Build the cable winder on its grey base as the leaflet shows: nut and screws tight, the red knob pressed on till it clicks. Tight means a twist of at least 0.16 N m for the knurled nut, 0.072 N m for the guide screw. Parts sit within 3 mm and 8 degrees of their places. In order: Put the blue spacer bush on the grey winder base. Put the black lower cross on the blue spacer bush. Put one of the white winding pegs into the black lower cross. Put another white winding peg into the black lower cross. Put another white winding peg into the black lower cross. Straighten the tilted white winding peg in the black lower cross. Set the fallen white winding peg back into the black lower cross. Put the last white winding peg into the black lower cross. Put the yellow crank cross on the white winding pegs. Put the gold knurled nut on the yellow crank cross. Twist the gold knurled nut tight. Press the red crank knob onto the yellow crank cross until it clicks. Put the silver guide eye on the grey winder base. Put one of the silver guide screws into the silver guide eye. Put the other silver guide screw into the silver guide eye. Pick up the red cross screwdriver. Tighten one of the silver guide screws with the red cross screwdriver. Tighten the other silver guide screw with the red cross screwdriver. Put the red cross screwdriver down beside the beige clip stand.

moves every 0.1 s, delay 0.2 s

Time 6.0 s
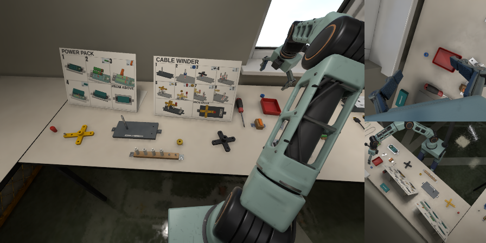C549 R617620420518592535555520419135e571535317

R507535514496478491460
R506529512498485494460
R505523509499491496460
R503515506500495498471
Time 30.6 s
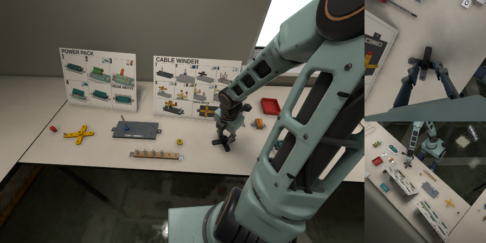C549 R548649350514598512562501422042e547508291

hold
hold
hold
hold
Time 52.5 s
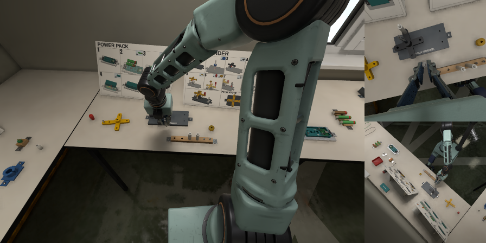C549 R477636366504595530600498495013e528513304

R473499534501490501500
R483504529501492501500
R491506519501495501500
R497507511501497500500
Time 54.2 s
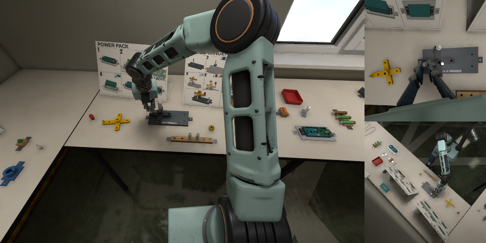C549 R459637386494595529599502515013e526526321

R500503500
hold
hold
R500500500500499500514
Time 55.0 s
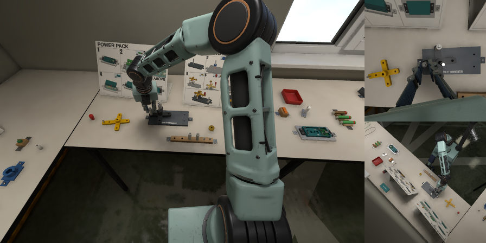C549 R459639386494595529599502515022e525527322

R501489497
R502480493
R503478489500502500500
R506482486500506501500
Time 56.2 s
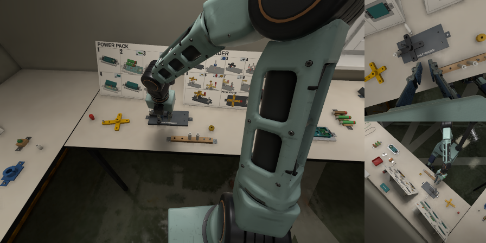C549 R483632365500595530598506481022e532511299

R541503473499505497500
R535507475499504497500
R525513483
R515517491499501498500
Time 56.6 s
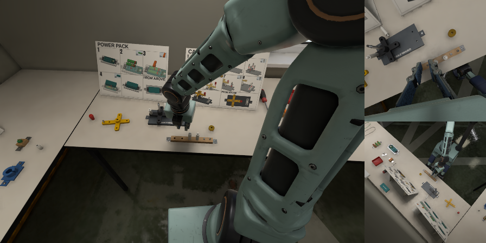C549 R501633353505595529596503473022e533504283

R507519499
R503517503
R501514504
R500510503
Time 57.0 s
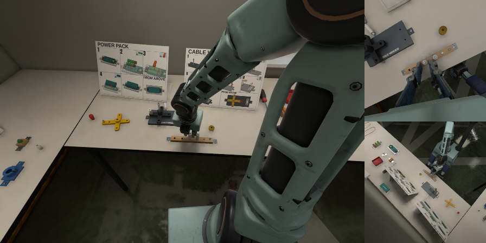C549 R507641349508596528596501471022e533504284

R500506502
hold
R500500501
R500500501500500500478
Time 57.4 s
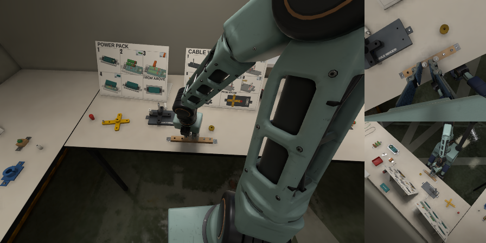C549 R508645350508596528596500471022e534506290

hold
hold
hold
hold
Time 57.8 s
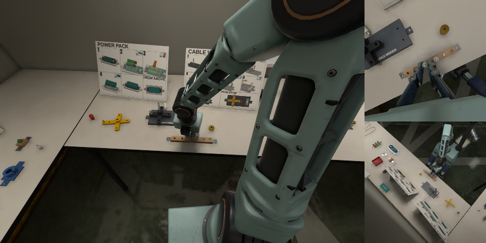C549 R508645351508596528596500471014e534506290

hold
hold
hold
R500490500500499500500
R498481502500497500500
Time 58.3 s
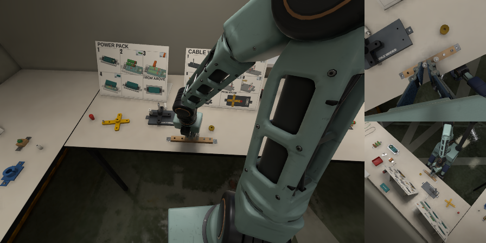C549 R508645351508596528596500471013e534506290

R491477512499493500500
R483479524499489500500
R477485532499486500500
R473490536500485501500
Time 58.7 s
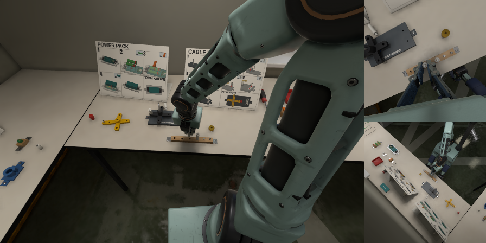C549 R506638353507596529597500476013e534505285

R472494538500486501500
R472496538501487500500
R473498537501488500500
R476501533501489501500
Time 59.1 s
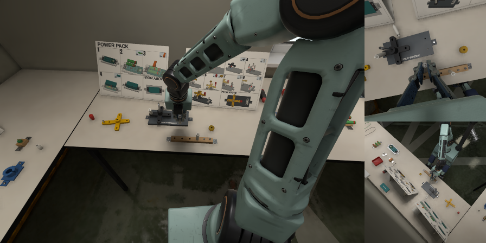C549 R495633368500596527600501497013e539510297

R481503527502491501500e503518526
R485506521502493501500e501515521
R491507513
R495507506501498500500
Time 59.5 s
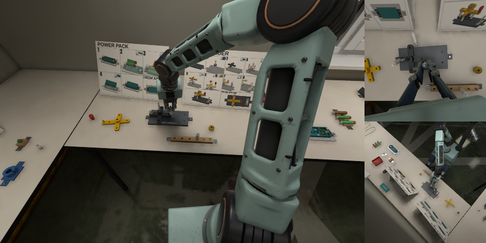C549 R484633383495596528599501514013e540518311

R499504502
R500502500
hold
R499500500
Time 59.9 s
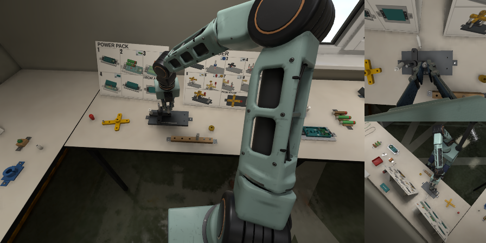C549 R482636386494596529598501518013e539521315

hold
hold
hold
R500501500
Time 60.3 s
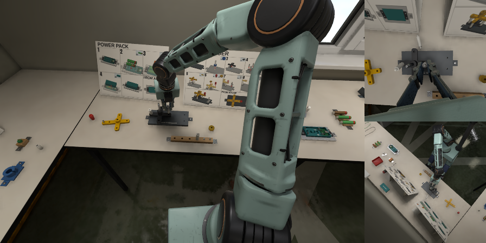C549 R482636386494596529598501518013e539521315

R500503499
R500505499
R500506499
R500506500
R500505500
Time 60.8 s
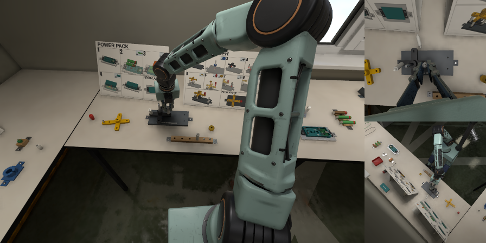C549 R482637386494596529598501518013e539521315

R500503500
hold
hold
R500500500499500500515
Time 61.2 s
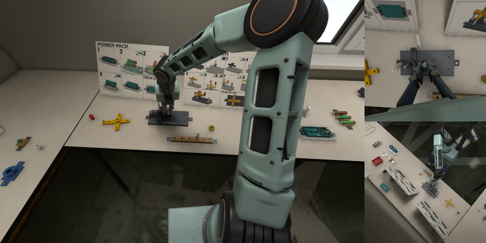C549 R482639386494596529598501518013e538522316

hold
R500500500500500500510
R500500500
hold
hold
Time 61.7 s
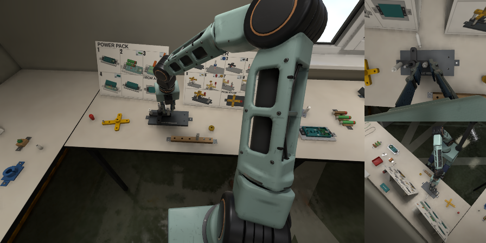C549 R481639386494596528598501518028e538522317

hold
hold
R501490497
R501480494
R500473491501501500500
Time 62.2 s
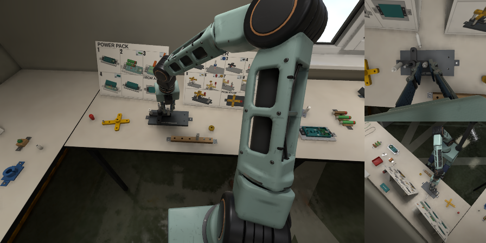C549 R482639386494596528598501518023e538522316

R495473490503503500500
R483477489506508500500
R469484489509511500500
R461495491510512500500
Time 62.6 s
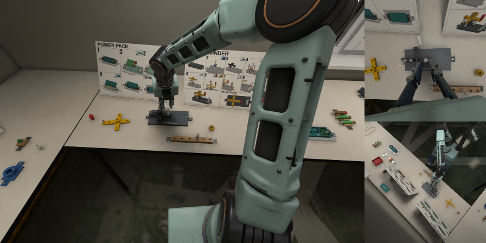C549 R480627382495595532599500514023e538516309

R459502493510512500500
R465509496509509500500
R474514500507506501500
R486514503504504501500
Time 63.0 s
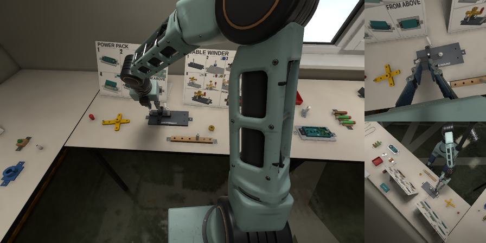C549 R464626378502589546600499497023e524514304

R495511504
R499506502
hold
R500500500
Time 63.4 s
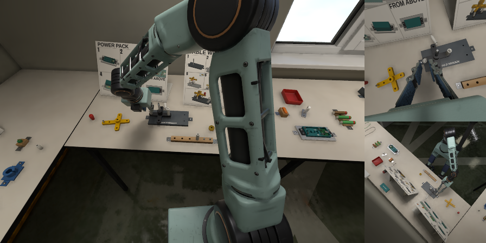C549 R458632379504587550600500492023e515517308

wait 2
R499505503500502500500
R499510505500504500500
R499514507
R500514508
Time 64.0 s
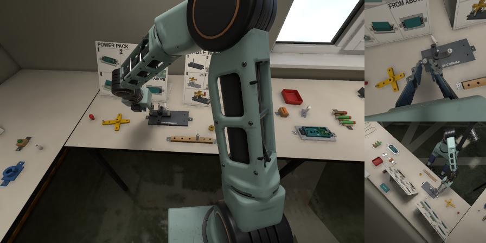C549 R458632380504587550600500491024e515518309

R501513507
R500509505
R500504503
hold
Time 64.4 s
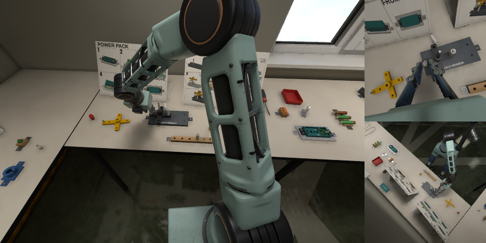C549 R458638383506587549599500489023e512522313

R500500500
R500501500500500500489
R500500500
hold
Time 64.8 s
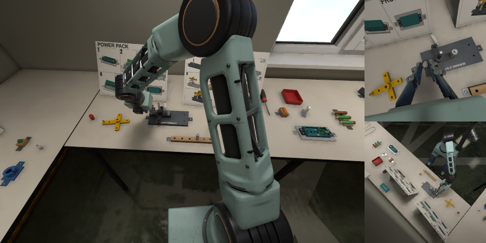C549 R458639384505587550599500489023e512522314

hold
R500500500500500500497
hold
hold
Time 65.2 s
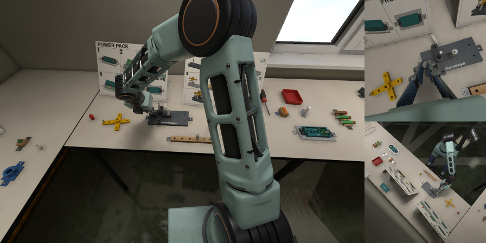C549 R458640384505587550599500489014e512522314

R501500501497500501500
R501499503493500501500
R501499504491500501500
R500499504490500501500
R500499504490500502500
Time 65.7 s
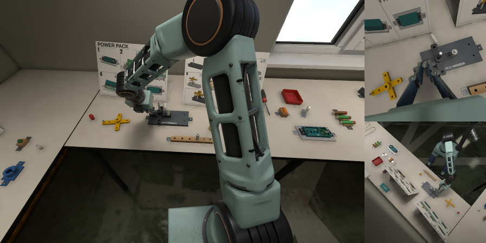C549 R458639385505589545599500489014e514523316

R501499504490500502500
R501499504491500501500
R501500504492500501500
R500500503494500501500
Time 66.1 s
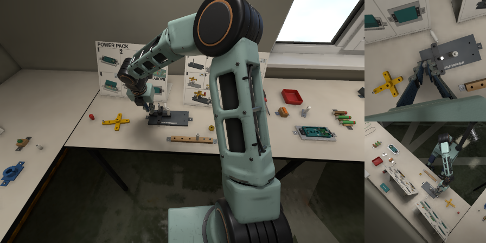C549 R459639386503595531599501489014e519527321

R501500502496500500500
hold
R500500500499500500500
hold
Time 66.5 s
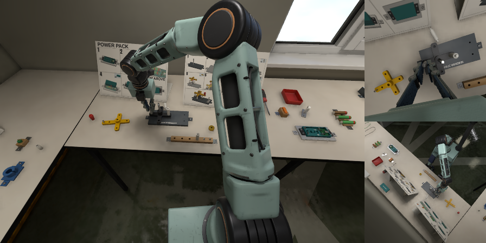C549 R459639388502597522599501489014e521531325

hold
hold
R500501500
R500502500
hold
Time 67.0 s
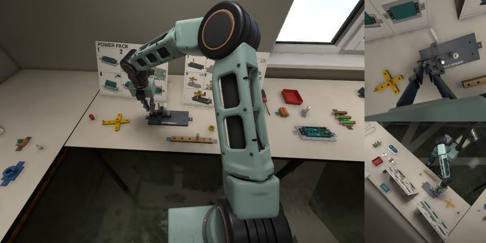C549 R459639388502598521599501489014e521531326

hold
hold
R500500500500500500510
hold
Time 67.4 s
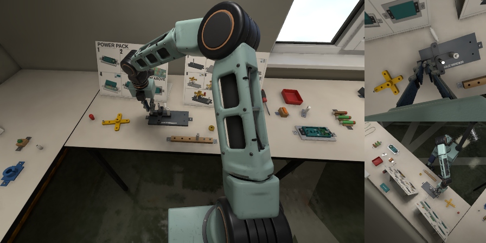C549 R459639388502598521599501489014e521532326

hold
hold
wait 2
R499490498
R499480495500501501500
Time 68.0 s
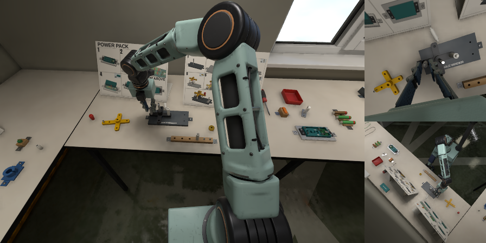C549 R459639388502598521599501489024e521532326

R500474495500507502500e506489491
R501476498500516504503
R500483506501529507503
R501490512502539509500
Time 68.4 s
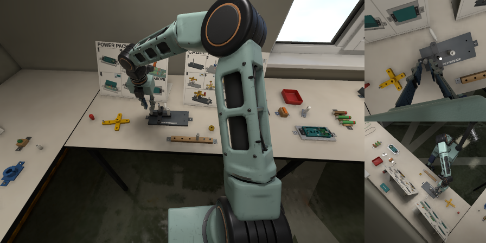C549 R459632386501598522599502484024e522528323

R502497516502544511500
R504502517502545512500
R506505518502545512500
R507508517502545513500
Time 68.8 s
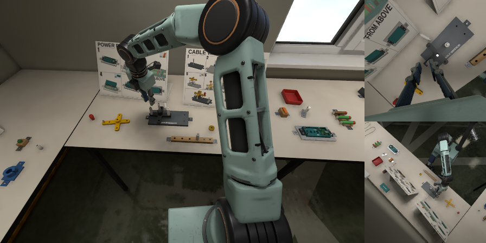C549 R459627391500597523575515436027e520526320

R509510516502545513500
R510510514501545513500
R511511513501545514500
R512512512500544514500
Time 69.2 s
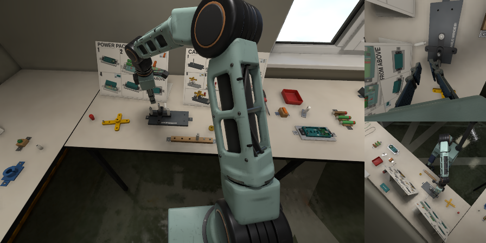C549 R462630398499597526514526404027e517527320

R513513511500544514500
R513513511499544514500
R514513509499543513500
R514513509499540512500e500504503
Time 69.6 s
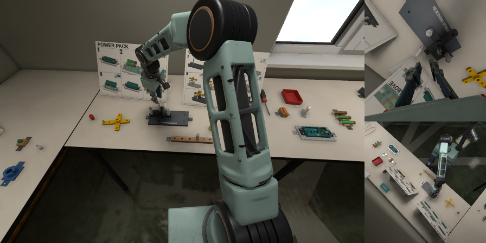C549 R468636403497596527446522418027e515527320

R512513507498534511500e501505505
R511512507498528509500e500505505
R505510505499517506500e498505504
R503510502499509503500e498505503
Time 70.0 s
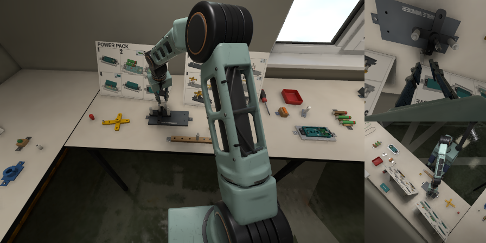C549 R474641407496596527407506464027e514529322

R501506501500504501500e499503502
R500502501e500500501
hold
hold
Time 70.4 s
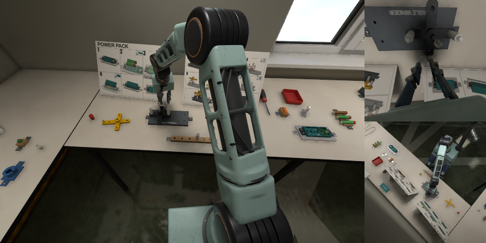C549 R475645409495596527402500482027e514531324

hold
R501507501500501500497
R502513502
R501515503
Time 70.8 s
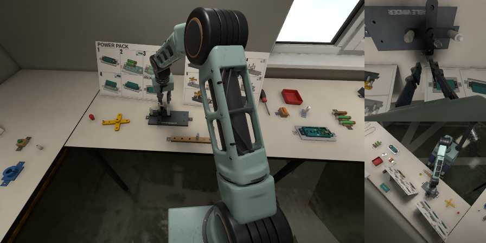C549 R475646409495596527402500482027e514531324

R500513502
R500511501
R500509500
R500506500
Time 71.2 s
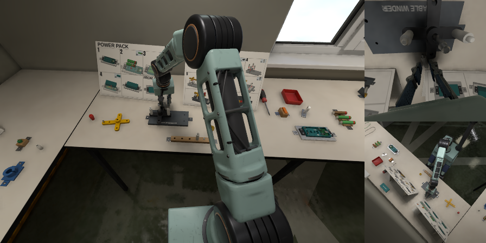C549 R476652410495596527402500483024e513534326

hold
hold
R500502500500500500490
R500502500500500500490
R500502500500500500478
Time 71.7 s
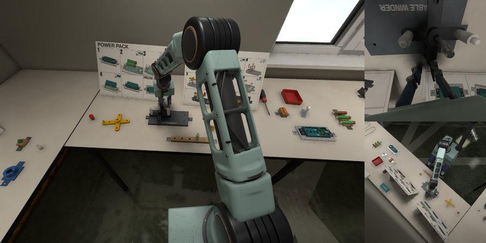C549 R476653410495596527402500483024e512535327

hold
hold
hold
hold
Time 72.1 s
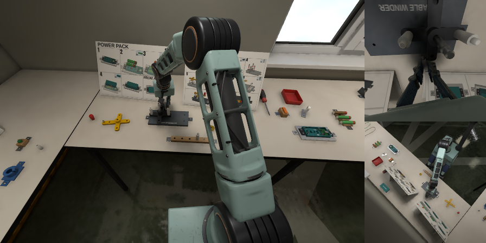C549 R476653410495596527402500483014e512535327

hold
hold
hold
R500494500499501501500
R501487501499504504500
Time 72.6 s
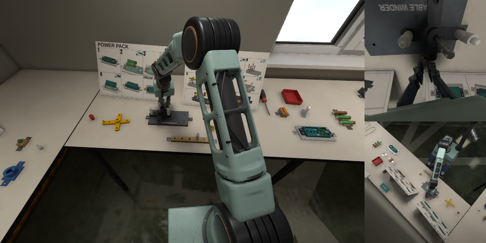C549 R476653410495596527402500483013e512535327

R503482503497510512500
R505482503494516518500
R506482504492520522500
R505482504490522525500
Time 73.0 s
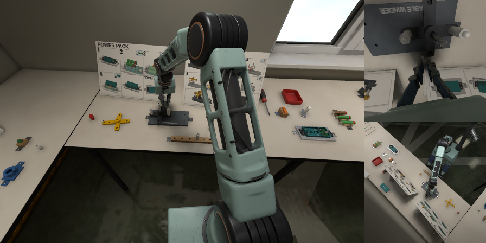C549 R476649410489596526401491490013e517533327

R505485502488523525500
R503488500487522525500
R500491498485521525500
R499494496484520524500
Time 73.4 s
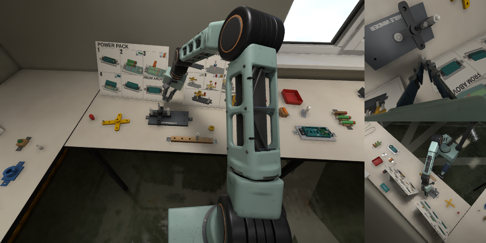C549 R479642411464591520412460525013e533533328

R498497495482519524500
R496498493480519523500
R496500491479517522500
R495502490478515522500
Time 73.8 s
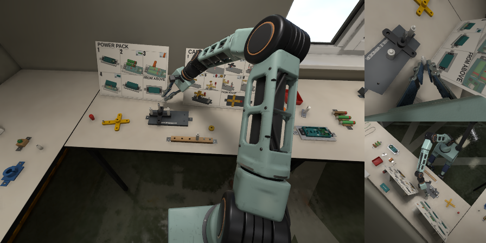C549 R478639410439578515444444561013e549538330

R495503489477513522500
R496503489475512521500
R496503489475510519500
R497503489476508518500
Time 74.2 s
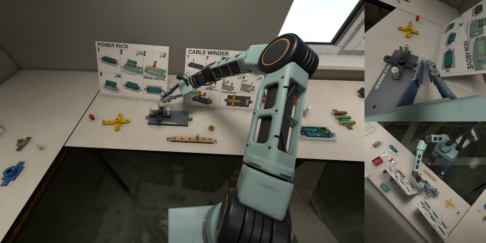C549 R476639406419558509479457588013e560548332

R498503491479505515500e515529505
R501503493483503512500e511525504
R501503495488501508500
R501504497493501505500
